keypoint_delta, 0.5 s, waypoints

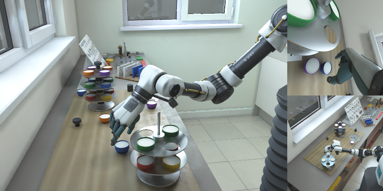R -78 430 730, -31 93 21, -56 0 -83, 48, tips 15 4 125, 15 89 126, 6 44 74, -10 40 66, -21 39 60. Base. Camera 504, 0 36 93, 100 1 0

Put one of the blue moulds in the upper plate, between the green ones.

R500509502496500496502500503t500504500i500496500m500500500r500501499l500500500 B500500500
